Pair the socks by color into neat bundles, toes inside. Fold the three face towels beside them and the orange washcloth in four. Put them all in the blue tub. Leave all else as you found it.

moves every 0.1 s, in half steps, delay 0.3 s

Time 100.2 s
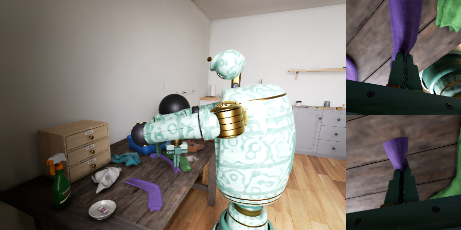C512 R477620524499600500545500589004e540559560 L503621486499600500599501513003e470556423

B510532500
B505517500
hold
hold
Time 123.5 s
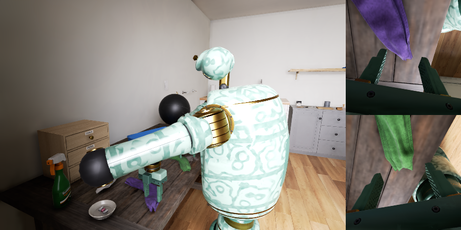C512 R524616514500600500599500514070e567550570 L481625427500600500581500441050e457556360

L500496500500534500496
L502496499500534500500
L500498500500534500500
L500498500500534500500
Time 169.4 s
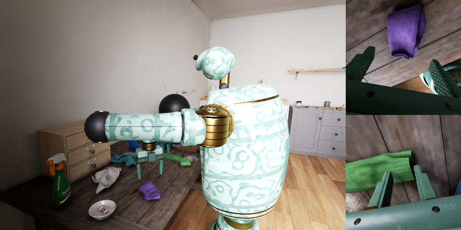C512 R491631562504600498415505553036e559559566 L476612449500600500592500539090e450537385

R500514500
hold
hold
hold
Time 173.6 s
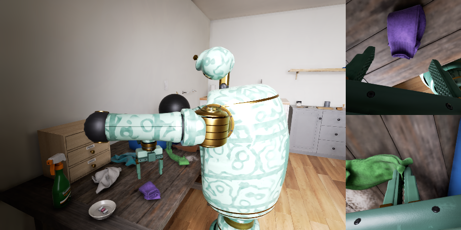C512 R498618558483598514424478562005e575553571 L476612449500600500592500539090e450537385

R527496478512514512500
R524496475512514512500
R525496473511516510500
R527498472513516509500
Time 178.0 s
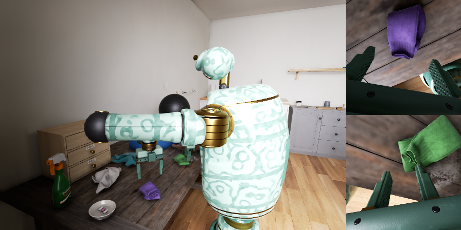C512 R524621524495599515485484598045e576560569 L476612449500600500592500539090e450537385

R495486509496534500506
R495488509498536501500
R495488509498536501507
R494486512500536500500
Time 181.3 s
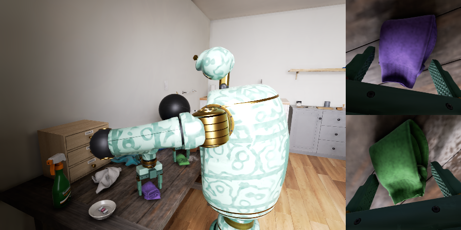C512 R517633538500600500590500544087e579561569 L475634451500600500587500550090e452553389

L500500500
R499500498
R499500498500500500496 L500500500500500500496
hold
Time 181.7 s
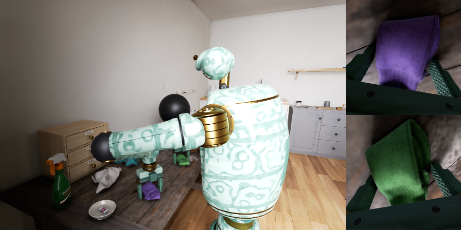C512 R517635538500600500590500544087e579561569 L475637451500600500587500550090e452554389

R500500500 L500500500500500500495
hold
R500500500500500500496 L500500500500500500496
hold
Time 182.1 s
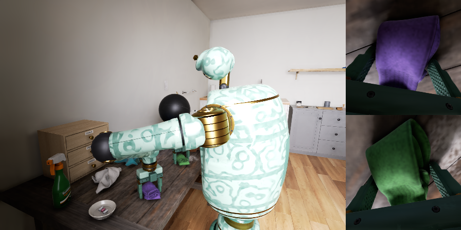C512 R517635538500600500590500544083e579561569 L475637451500600500587500550081e452554389

R500500500500500500496 L500500500500500500496
hold
R500500500500500500497
hold
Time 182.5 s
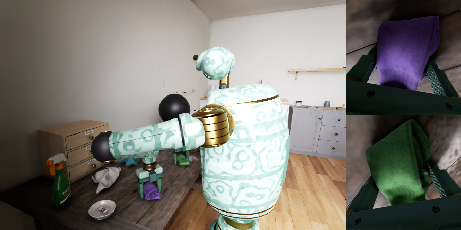C512 R517635538500600500590500544075e579561569 L475637451500600500587500550073e452554389

R500500500500500500496 L502500499500500500496
hold
R502500499500500500497 L500500500500500500496
hold
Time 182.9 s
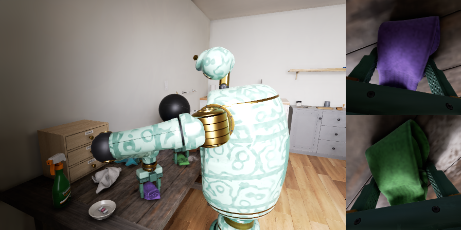C512 R517635538500600500590500544068e579561569 L475637451500600500587500550069e452554389

hold
R500500500498500501496 L500500500500500500496
hold
R500500500500500500496 L502500499500500500496
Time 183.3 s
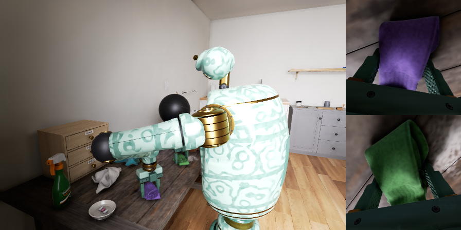C512 R517635538500600500590500544065e579561569 L475637451500600500587500550065e452554389

hold
hold
R499500498500500500496 L500500500500500500496
hold
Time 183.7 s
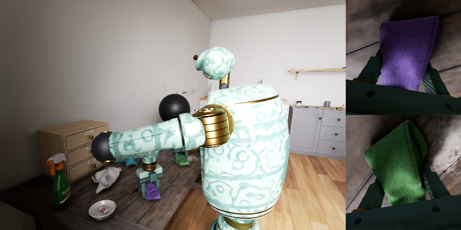C512 R517635538500600500590500544057e579561569 L475637451500600500587500550057e452554389

R500500500500500500497 L500500500500500500497
hold
R502500499500500500496 L502500499500500500496
hold
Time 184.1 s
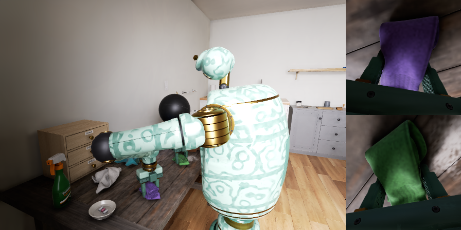C512 R517635538501600500590499544050e579561569 L475637451500600500587500550050e452554389

R500500500500500500496 L500500500500500500496
hold
hold
R500500500498500501496 L500498500500500500496
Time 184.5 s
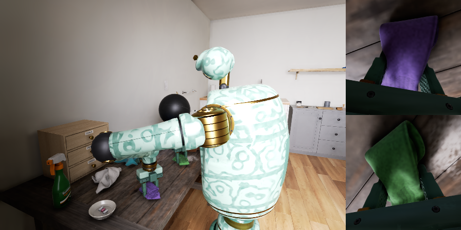C512 R517635538501600500590499544043e579561569 L475637451500600500587500550043e452554389

hold
R502500499500500500496 L502500499500500500496
hold
hold
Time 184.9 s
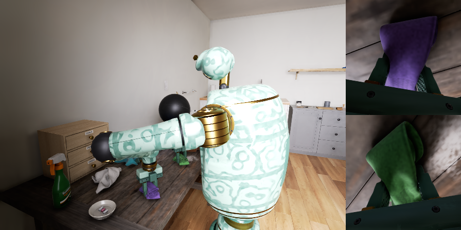C512 R517635538501600500590500544039e579561569 L475637451500600500587500550039e452554389

hold
R500500500501500502496 L500498500500500500496
hold
R500500500500500500497
hold
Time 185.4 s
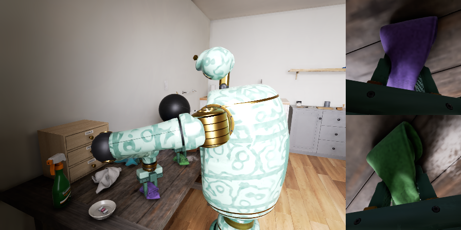C512 R517635538501600500590499544031e579561569 L475637451500600500587500550031e452554389

hold
hold
hold
hold
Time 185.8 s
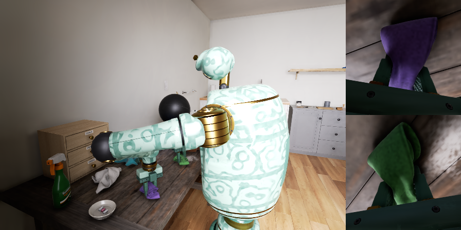C512 R517635538500600500590499544028e579561569 L475637451500600500587500550031e452554389

R499500498500500500503
hold
R502500499
R502500499500500500497
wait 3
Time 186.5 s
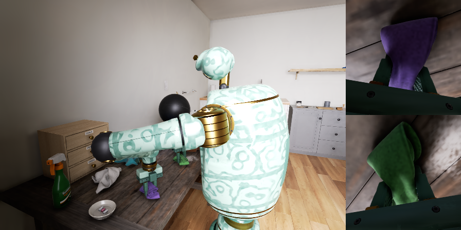C512 R517635538501600500590499544031e579561569 L475637451500600500587500550031e452554389

hold
hold
R500500500498500501503
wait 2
R502500499500500500497
hold
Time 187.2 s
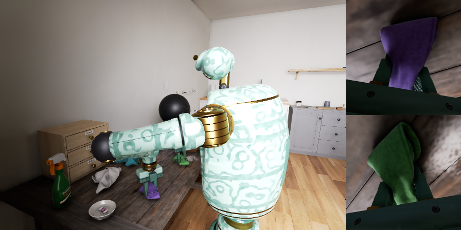C512 R517635538500600500590500544032e579561569 L475637451500600500587500550031e452554389

hold
R500500500
hold
hold
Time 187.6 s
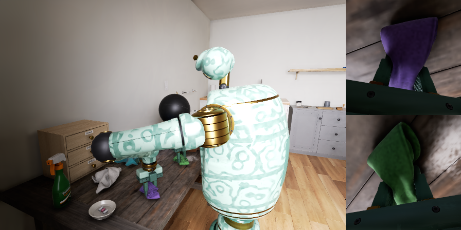C512 R517635538500600500590500544029e579561569 L475637451500600500587500550031e452554389

hold
R500500500500500500503
hold
R500500500500500500497
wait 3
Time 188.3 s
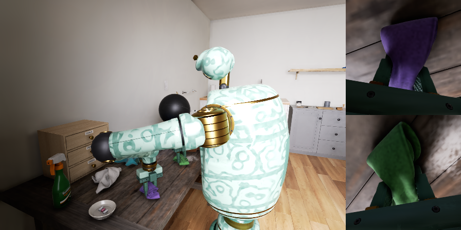C512 R517635538501600500590500544032e579561569 L475637451500600500587500550031e452554389

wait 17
R502500499500500500496 L500500500500500500496
hold
R500500500500500500496 L502500499500500500497
hold
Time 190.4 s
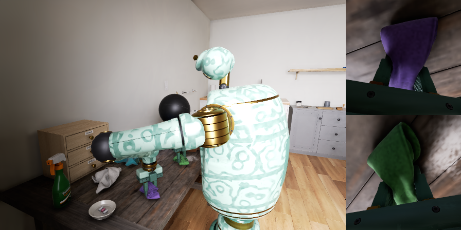C512 R517635538501600500590500544029e579561569 L475637451500600500587500550028e452554389

hold
hold
hold
hold
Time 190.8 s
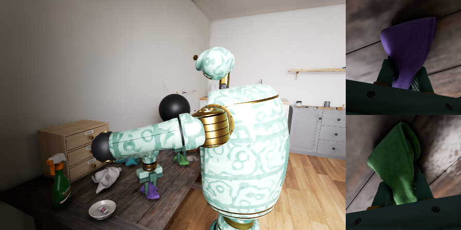C512 R517635538501600500590499544025e579561569 L475637451500600500587500550025e452554389

R500496500 L500494500
R500488500 L500486500
R500478500 L499478498
R502468499 L499468498
R500462500500494500500 L500462500501506502500
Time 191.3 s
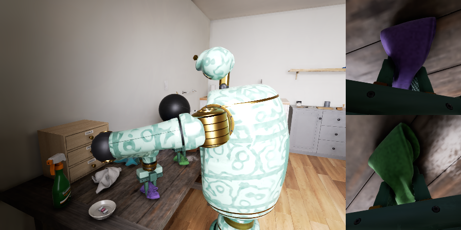C512 R517634538501600500590499544025e579561569 L475636451500600500587500550024e452553389

R497460504500482500500 L500462504500514500500
R494460505500472500500 L499460507500518500500
R487458510500470500500 L495456513500520500500
R485454514500472500500 L493454519500520500500
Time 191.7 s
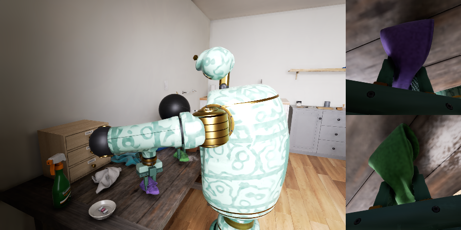C512 R517626538500600500587500550025e580557570 L475628451500600500589500546024e451548388

R481450520500472500500 L493450523500520500500
R476448525500470500500 L491446527500520500500
R473444526499470498500 L490444531500520500500
R471440527499472498500 L488442535500520500500
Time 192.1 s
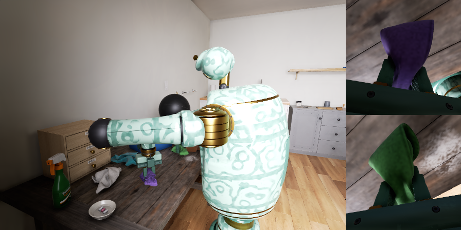C512 R513616542500600500574500568025e579554571 L474618455500600501595500532024e451541391

R468436531500472500500 L487438537498520501500
R474450525500478500500 L490448531500516500500
R488476512500490500500
L499496503
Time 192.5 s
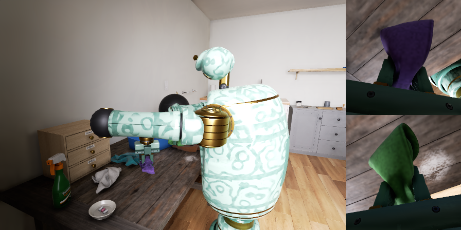C512 R507603548500600500557500582025e575549571 L471605463500600500599500517024e451534396

hold
hold
hold
B501498500
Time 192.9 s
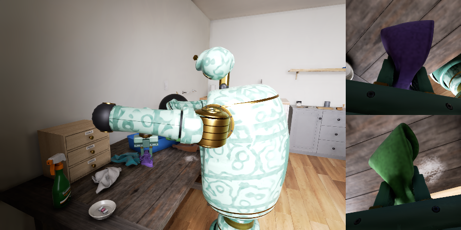C512 R505600549500600500553500585025e574548571 L470602465501600500599499514024e451532397

B504492500
B510483500
B515474500
B518468499
B519467499
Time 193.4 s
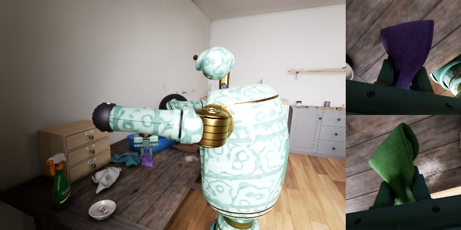C512 R505600552500600500553500585025e573548576 L470602467500600501599499514024e451532401

B518469500
B514473500
L501498497 B510482500
B505492500
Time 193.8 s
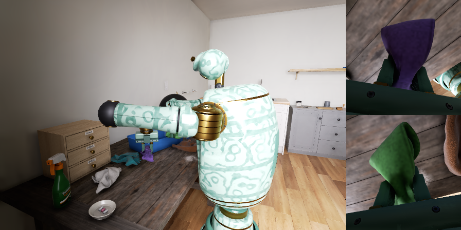C512 R504601568500600500553500585025e573548591 L469602484500600500599500514024e450532417

hold
hold
hold
hold
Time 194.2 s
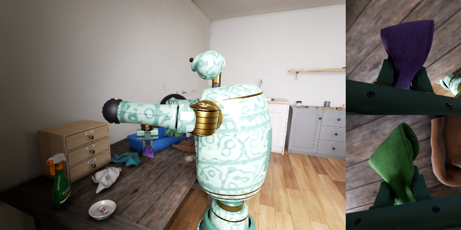C512 R504601575500600500553500585025e572548597 L469602491501600500599499514024e450532423

hold
hold
hold
hold
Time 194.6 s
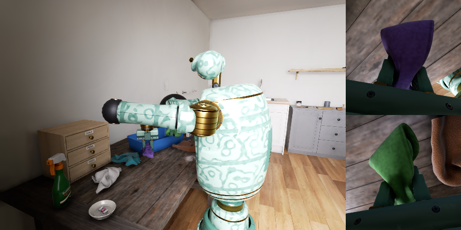C512 R504601575500600500553500585025e572548597 L469602491500600500599499514024e450532423

R485496505504488503500
R469492510506474504500
R462490514508468503500
R461492516509468505500
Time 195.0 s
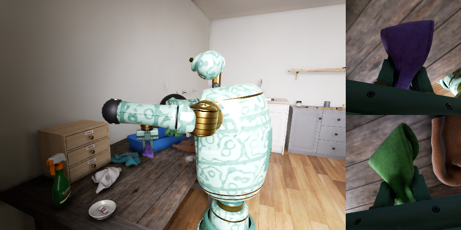C512 R503600576500600501550499586025e571549597 L469602491500600500599500514024e450532423

R459494517509470505500
R459496517509470505500
R457496516509470505500
R457496516509470505500
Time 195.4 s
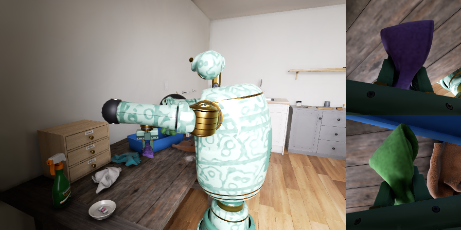C512 R494599579496600507529495596025e565550596 L469602491500600500599500514024e450532423

R456496519509470505500
R456498519507470506500
R456500519507470506500
R454498520510470506500
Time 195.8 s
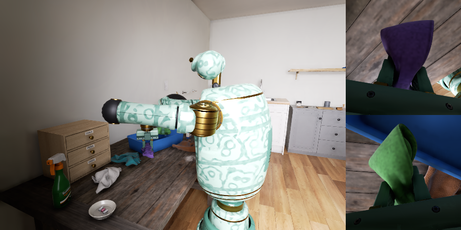C512 R484598583491599512506489599025e559552594 L469602491500600500599500514024e450532423

R452500521513468505500
R452500521514468502500
R451504523516468501500
R448506525517466503500
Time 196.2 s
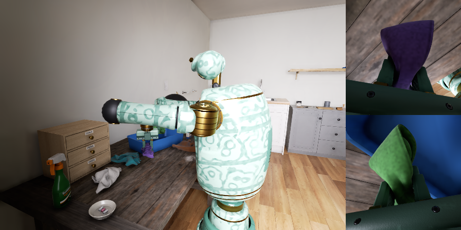C512 R474598588485598516483482597025e553554591 L469602491500600500599500514024e450532423

R448508525516466501500
R446510526516468501500
R444512527517468503500
R444514527517468503500
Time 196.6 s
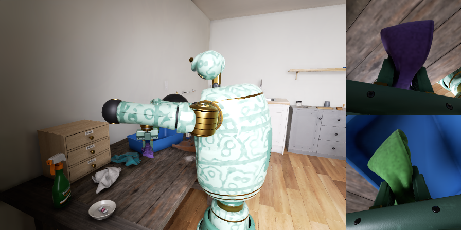C512 R463600593480595523460471587025e545557587 L469602491500600500599500514024e450532423

R443516529517468503500
R446514526514468502500
R468508515510480502500
R489500505
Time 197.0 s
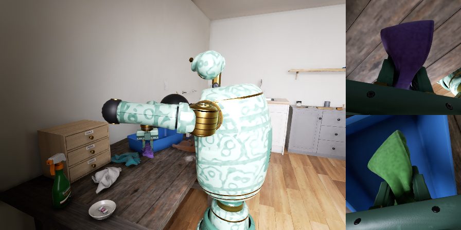C512 R450603600473592528441461571025e537559582 L469602491500600500599500514024e450532423

hold
hold
hold
hold
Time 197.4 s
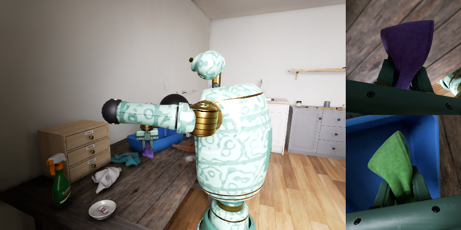C512 R446604602470591530435458563025e534559580 L469602491500600500599500514024e450532423

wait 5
R495522504
R491546509
R491554509
R493548508
R495544504
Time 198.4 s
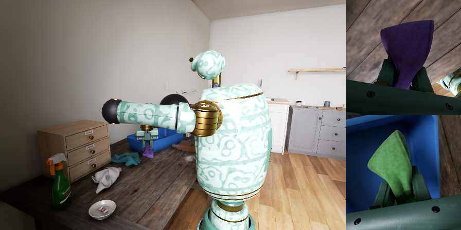C512 R445608603470591530435458564025e533560578 L469602491500600500599500514024e450532423

R497542504
R499540503
R503538501
R502536499
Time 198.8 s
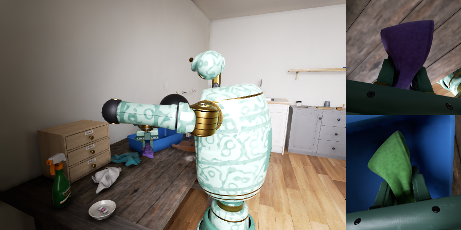C512 R443619604470591530435458564025e530564574 L469602491500600500599500514024e450532423

R499532498
R502524499
R502516499500500500509
R502508499
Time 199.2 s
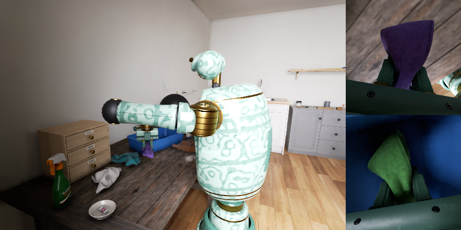C512 R443627605470591530435458564025e529567572 L469602491500600500599500514024e450532423

hold
hold
hold
hold
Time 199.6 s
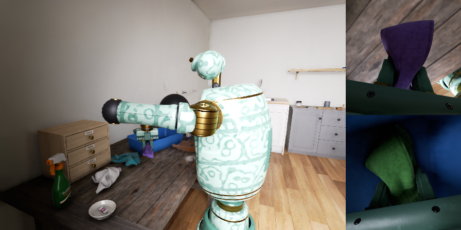C512 R443631604470591530435458564034e529568571 L469602491500600500599499514024e450532423

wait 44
R500498500500500500508
hold
hold
hold
R502498499501500502509
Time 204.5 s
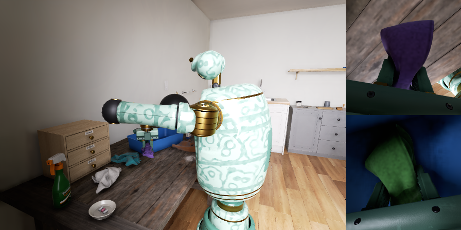C512 R443630604470591530435458564042e529568571 L469602491500600500599499514024e450532423

hold
R502498499500500500509
R500496500
R500496500500500500508
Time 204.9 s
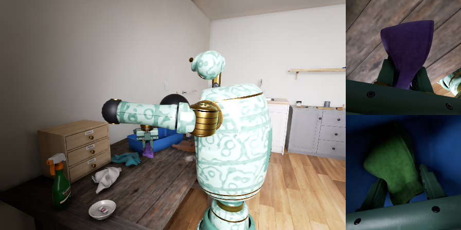C512 R444630604470590530436457564051e529568571 L469602491500600500599499514024e450532423

R500494500
R502496499
hold
hold
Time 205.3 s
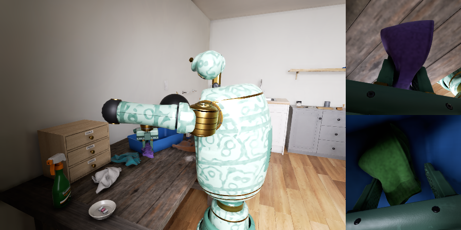C512 R443630604470591530436458564068e529568571 L469602491500600500599499514024e450532423

R500498500
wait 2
R506480493500500500503
R512460488500500500504
R517452485
